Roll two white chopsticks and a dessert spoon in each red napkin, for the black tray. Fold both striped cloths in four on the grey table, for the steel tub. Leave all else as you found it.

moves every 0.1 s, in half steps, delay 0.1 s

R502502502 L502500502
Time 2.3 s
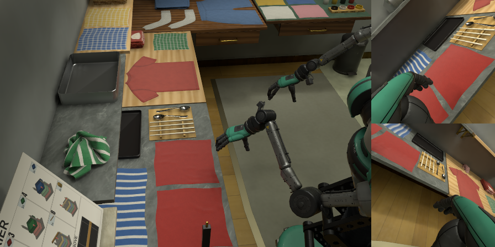C542 R619760579500600499402500519096t515488623i521606624m504606625r487607622l472604602e699653557 L550757494500600500598500482096t515512623i521394624m504394625r487393622l472396602e606746419

L502480500500496500500e484480497
L502444498500490502500e461450494
L502418498498488504500e449428493
L504412498498486504500e451416494
L502414496498486502500e457410494
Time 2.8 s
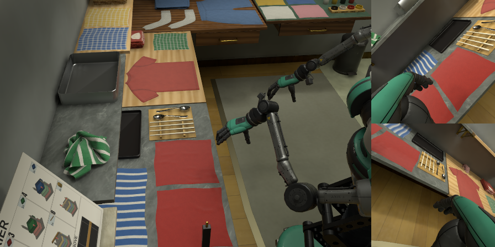C542 R619760579500600499402500519096t515488623i521606624m504606625r487607622l472604602e699653557 L550744494498600500599502489096t515512623i521394624m504394625r487393622l472396602e599738418

L502414496500486502500e463406495
L502414496500486502500e470404497
L500414496500486504500e476400498
L500414496498486504500e484394499
L502414498498486502500e494396503
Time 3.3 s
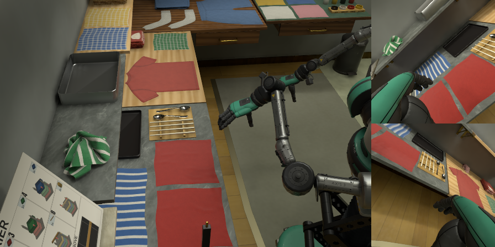C542 R619760579500600499402501519096t515488623i521606624m504606625r487607622l472604602e699653557 L550720492495600499600505502096t515512623i521394624m504394625r487393622l472396602e590713416

L502412498500486502500e502396504
L502414498500486504500e510394503
Re500498498 L502414496498486504500e519396506
L502414496498486504500e527400512
L502436500500490502500e525428510
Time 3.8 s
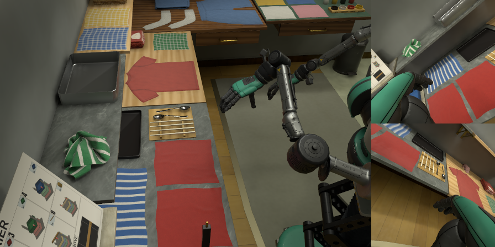C542 R619760579500600499402500519096t515488623i521606624m504606625r487607622l472604602e699653557 L550697491492600498598508516096t515512623i521394624m504394625r487393622l472396602e591686417

L502470502
L502496502500498500500
hold
hold
B501498501
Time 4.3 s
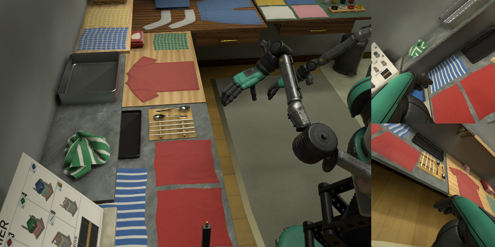C542 R619760579500600499402501519096t515488623i521606624m504606625r487607622l472604602e699653557 L550690491492600498598508519096t515512623i521394624m504394625r487393622l472396602e595677418

B505494503
B511488507
B517481510
B523475514
B527469517
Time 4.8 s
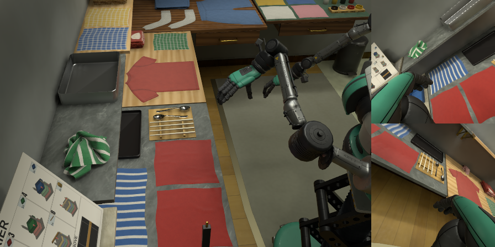C542 R612759583500600500401500517096t515488623i521606624m504606625r487607622l472604602e694653562 L545690493492600498597508521096t515512623i521394624m504394625r487393622l472396602e592677422

B531465520
B534461522
B539458522
B542455523
B544454524
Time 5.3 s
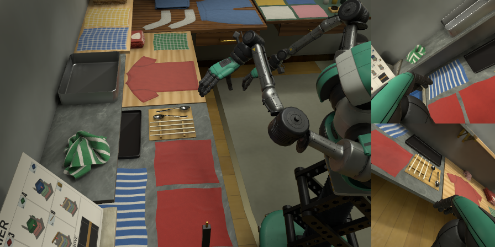C542 R588760601500600499400500509096t515488623i521606624m504606625r487607622l472604602e675655586 L528690507492600497595509529096t515512623i521394624m504394625r487393622l472396602e581676440

B545453525
B545453526
B544454526
B542456524
B538457521
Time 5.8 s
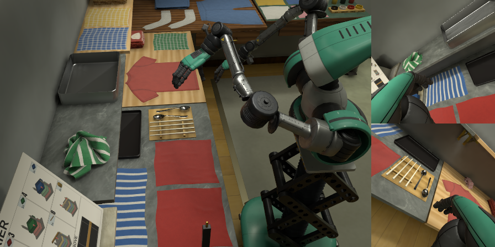C542 R553761621501600499400501499096t515488623i521606624m504606625r487607622l472604602e643655613 L502691522493600496592508538096t515512623i521394624m504394625r487393622l472396602e564676459

B535461521
B531466520
B527471517
B523475514
B518480510
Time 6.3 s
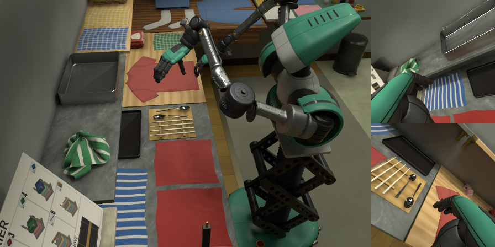C542 R527760633501600499400500492096t515488623i521606624m504606625r487607622l472604602e614652633 L484690530493600496589508545096t515512623i521394624m504394625r487393622l472396602e547676471

B512486507
B506493504
hold
hold
hold
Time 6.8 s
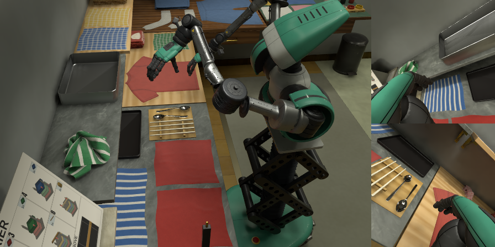C542 R522760636501600499400500491096t515488623i521606624m504606625r487607622l472604602e609653637 L480690532493600496588508546096t515512623i521394624m504394625r487393622l472396602e544676474

hold
hold
hold
hold
hold
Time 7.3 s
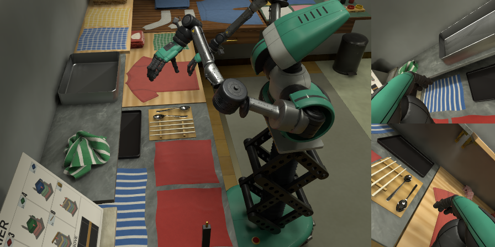C542 R522760636501600499400501491096t515488623i521606624m504606625r487607622l472604602e609653637 L480690532493600496588508546096t515512623i521394624m504394625r487393622l472396602e544676474

hold
hold
R492508481500486500500r500498500l500499501 L520518478500508500500e499506462
R482514459500474500500t500506502i500497501m500498500r500496500l500497501 L536536455500516498500e504502417
R479516448500468500500t500502501i500498501r500498500l500499501 L545544442500520496500e513498402
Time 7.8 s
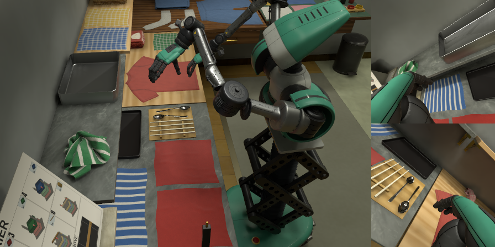C542 R520761633501600499401500484096t515488623i521606624m504606625r487606622l472604603e609653637 L482693529492600496590509543096t515512623i521394624m504394625r487393622l472396602e544676470

R479512448500468502500t500505501i500497501r500496500l500498501 L545542444502520496500e516506410
R481516449500468500500t500517503i500490502m500493500 L545544448502520496500
R482516453500468500500t500504500i500496500m500495500r500496500 L546542450500520496500
R480516454500468500500i500499499m500495500 L544542450500520496500
R480516452500468502500t500496499i500505498m500496500r500496500 L543540448500520496500
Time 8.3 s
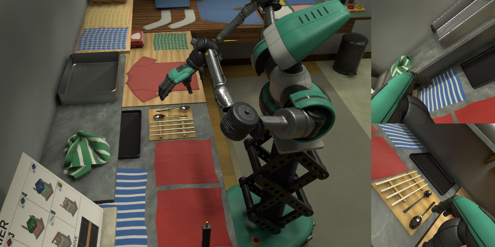C542 R514765619501600499410501456082t515499625i521594628m504600625r488600622l472601604e601661643 L493704515494600497597507525096t515512623i521394624m504394625r487393622l472396602e549679445

R479516450500466502500i500505498m500497500 L543540448502520496500
R482514451500466500500i500502498m500496500r500496500l500498501 L543542448502520496500
R482514451500468500500t500500499i500500498l500495503 L544542450500520498500
R482514451500468500500t500502499i500508498m500496500r500496500l500504498 L544540450500520498500e548534435
R482514451500468502500 L544540450502520496500e555530439
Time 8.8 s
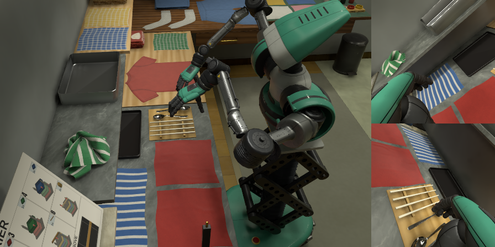C542 R507769605501600500428501431082t515497625i521595626m504595625r488595622l472598606e590670648 L504715501495600498600505507096t515512623i521394624m504394625r487393622l472396602e558688426

R483514451500468502500t500503500m500496500r500496500 L544540450502520496500
R483514451498468500500t500503500i500499500m500499500r500499500l500501500 L544542450500520496500
R482512451498468500500t500510501i500494502m500498500 L541540448500520496500
R479514450498468502500t500501500i501500500m500498500r500498500 L542540450502520496500
R479514446498468502500t500503500i500497499m500495500r500495500l500496502 L544540450502520498500
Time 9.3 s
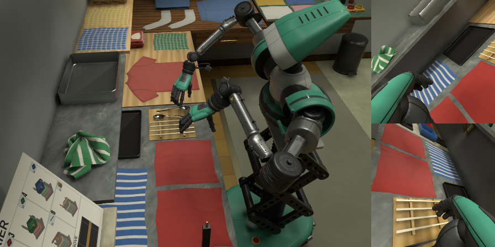C542 R500773592501600500451501413075t515505625i521598627m504591625r488592622l472603603e578682649 L514725487498600499599502488096t515512623i521394624m504394625r487393622l472396602e576695409

R481514444498468502500t500501499i500494499l500493504 L544540450502520498500
R481514442500466502500i500491499m500495500r500495500 L541540448502520498500
R479516444500466502500t500503500i500490500l501495503 L542540450502520498500
R479518448498468500500t500506500i500499500l501492503 L542540450500520498500
R484526457498472500500t501520499i500493501m500494500r500498500l501489503e429518444 L540546458500516498500
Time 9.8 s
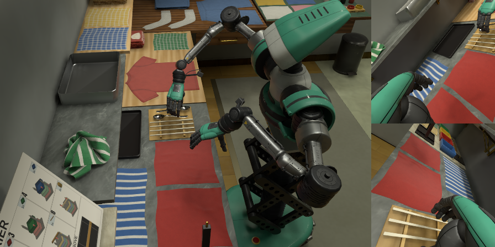C542 R492778577501600500482500402063t515508624i521588626m504585625r488585622l473593608e557686638 L525737472499600500595501468096t515512623i521394624m504394625r487393622l472396602e607700399

R487534467498474500500t500503500i500497500m500498500r500498500l500498501e432520442 L535548469500510498500
R487538471500476502500i500497500r500498500l499498500e434524440 L523532484
R487536473500478502500i500499499e442522439
R493522485500486502500i500497499l499499499e458518454
Rt500499500l500500499
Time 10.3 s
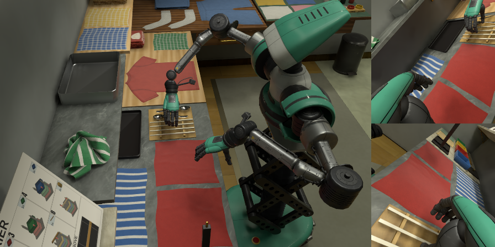C542 R488786569500600500503500400057t515511624i521584625m504583625r488583622l472586609e546688627 L528744466500600500594500466096t515512623i521394624m504394625r487393622l472396602e617700399

R504500502500500500500l500499500 L517502514500506500500
hold
R504500502 L515502513
hold
hold
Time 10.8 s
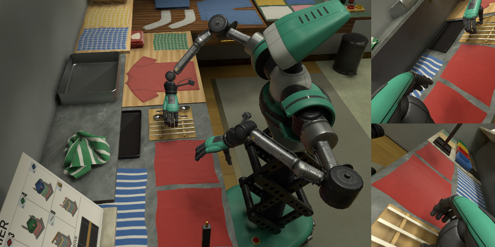C542 R488786570500600500503500400056t515511624i521582625m504583625r488583622l472585609e545688627 L528744466500600500594500465096t515512623i521394624m504394625r487393622l472396602e617700399

R504500504
R506500503 L515502513500504500500
hold
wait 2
R502500504
R501496512502500502500
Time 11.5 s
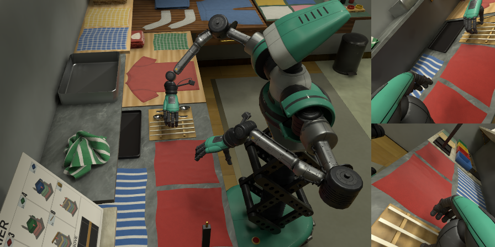C542 R489786570500600500503500400056t515511624i521582625m504583625r488583622l472585609e546688627 L528744466500600500594500465096t515512623i521394624m504394625r487393622l472396602e617700399

R498490526502502504500
R496482543505502506500
R494476561507502507500
R493470575509504509500
R496466589509506509500
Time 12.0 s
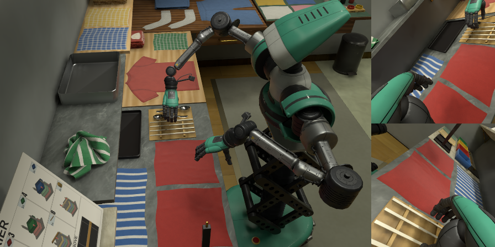C542 R486782580496600503501504400056t515511624i521582625m504583625r488583622l472585609e551684632 L528744466500600500594500465096t515512623i521394624m504394625r487393622l472396602e617700399

R501460600511506509500
R506458608511508509500e537496531
R514460611511508509500
R524464610509508509500
R534470605507508509500
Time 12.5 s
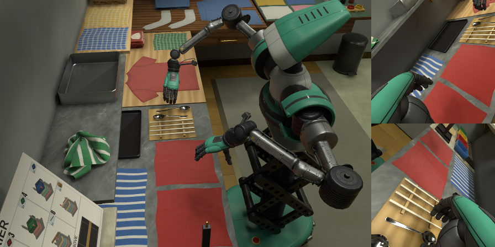C542 R487772607487598512494511401056t515511624i521582625m504583625r488583622l472585609e568683644 L528744466500600500594500465096t515512623i521394624m504394625r487393622l472396602e617700399

R543478596505506508500
R548488582503504506500
R550498564498504502500
R550508544496504500500e529518511
R548516522494504499500e514508505
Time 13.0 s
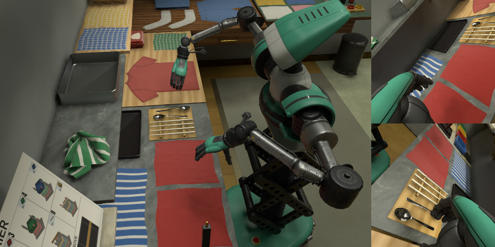C542 R496770626482598512490510401056t515511624i521582625m504583625r488583622l472585609e586692653 L529744466500600500594500465096t515512623i521394624m504394625r487393622l472396602e617700399

R544518502494504497500e512526505
R539526484491504493500e513570507
R531528469489504491500e507594505
R524528458489504489500e502618498
R517524446489502489500e495638488
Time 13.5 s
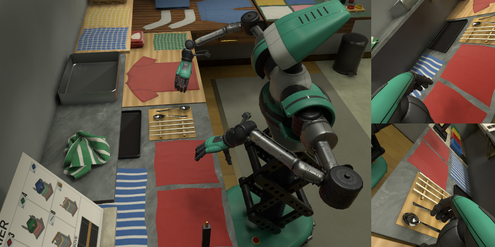C542 R500775624486599505487503401056t515511624i521582625m504583625r488583622l472585609e588698654 L528743466500600500594500465096t515512623i521394624m504394625r487393622l472396602e617700399

R506518433491500489500
R495514426493498491500
R485502423495496492500
R485498427497494494500
R486494433499494494500
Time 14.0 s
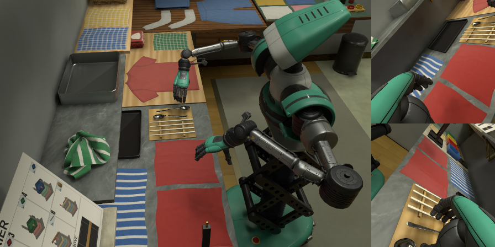C542 R498779604497600498488497401056t515511624i521582625m504583625r488583622l472585609e582725649 L528744466500600500594500465096t515512623i521394624m504394625r487393622l472396602e617700399

R488490439502494496500e440540461
R489490447502494498500e445530465
R492490457502494500500e451526466
R495492466502496500500e457522468
R498492476
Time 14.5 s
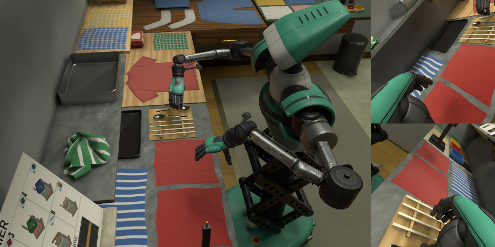C542 R494777590500600499494499400056t515511624i521582625m504583625r488583622l472585609e574730644 L528744466500600500594500465096t515512623i521394624m504394625r487393622l472396602e617701399

R501496486500500500500
hold
hold
hold
hold
R502500498496498502500
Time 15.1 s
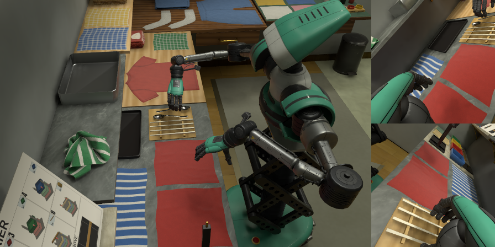C542 R494775586500600500495500400056t515511624i521582625m504583625r488583622l472585609e572731642 L528744466500600500594500465096t515512623i521394624m504394625r487393622l472396602e617700399

R501496490492494505500
R500490480489492509500e481506488
R499486470483490512500e481502490
R499480462477488516500e483504490
R496474454472488521500e485506487
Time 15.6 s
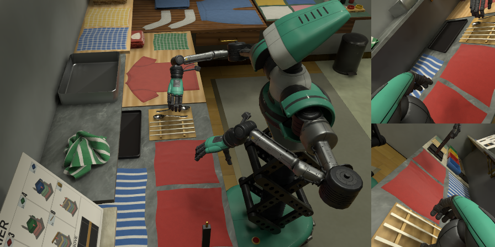C542 R492772579492599487503487401056t515511624i521582625m504583625r488583622l472585609e571730643 L528744466500600500594500465096t515512623i521394624m504394625r487393622l472396602e617701399

R495468450466488523500e485504489
R493460446462488528500e483504490
R489452445461492530500e483504490
R483446447459498532500e485502491
R480442452459502534500e485502491
